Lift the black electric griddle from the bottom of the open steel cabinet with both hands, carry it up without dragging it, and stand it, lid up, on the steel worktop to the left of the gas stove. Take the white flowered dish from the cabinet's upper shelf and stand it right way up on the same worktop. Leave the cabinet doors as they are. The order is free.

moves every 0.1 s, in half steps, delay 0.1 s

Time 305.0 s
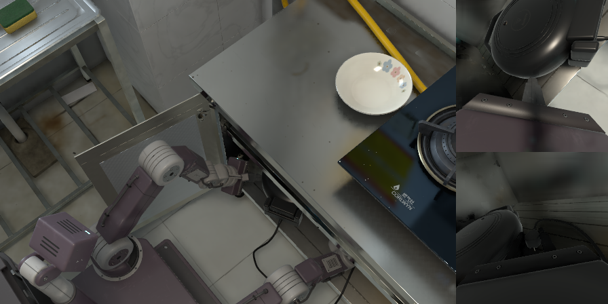C561 R561923435513535593597514481034e510860342 L495923451555577531471553420000e435814411

R479496507 L517494496
R477496507502494502500
hold
L516494498
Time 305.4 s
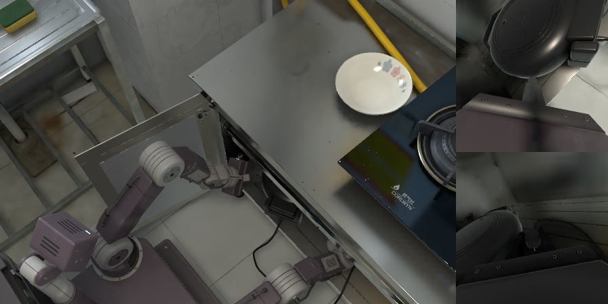C561 R561923434515536592597513479034e510858343 L495924451554578532471553420000e435814411

hold
R477494507 L516492498
R475486505 L515482494
R474476501 L515474490
R474470501 L516472488
R474474501 L517474490
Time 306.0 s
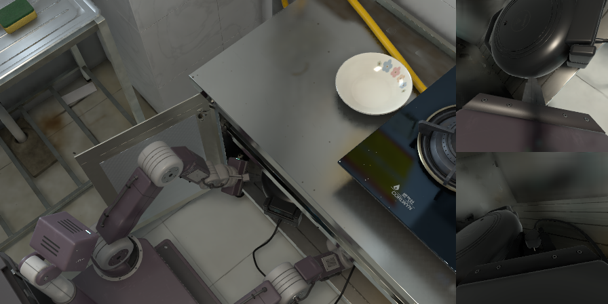C561 R560921433515536592597513479034e510854343 L494921450554578532472552420000e434811409

R477480503 L517480492
hold
hold
hold
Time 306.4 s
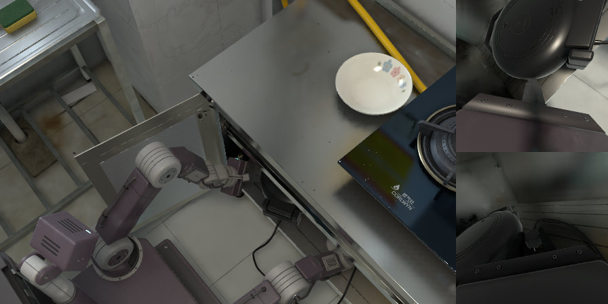C561 R560919433515537592597513479034e510852342 L494920449553579531471552420000e434810408

R479500509 L518498500
R479510509 L516506500
R483514510 L514508502
R487514508 L508516503
